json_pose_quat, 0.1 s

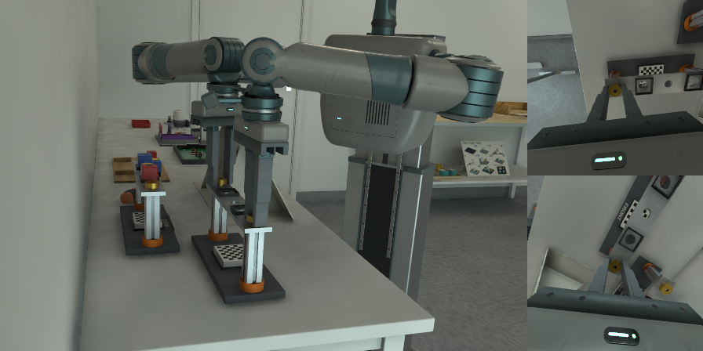R 561 -122 150, 0 0 -100, 96 -27 0, 29. L 709 79 149, 0 0 -100, -54 -84 0, 29. Base. Camera 1401 563 427, -80 -55 -24, -57 82 5
{"right": {"position": [0.561, -0.122, 0.150], "rotation": [0.000, 0.795, 0.606, 0.001], "gripper": 0.029}, "left": {"position": [0.709, 0.079, 0.149], "rotation": [0.002, -0.959, 0.282, 0.002], "gripper": 0.029}, "base": [0.000, 0.000, 0.000]}

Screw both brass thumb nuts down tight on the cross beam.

{"right": {"position": [0.560, -0.122, 0.150], "rotation": [0.000, 0.795, 0.607, 0.001], "gripper": 0.044}, "left": {"position": [0.709, 0.078, 0.149], "rotation": [0.002, -0.955, 0.295, 0.002], "gripper": 0.016}}
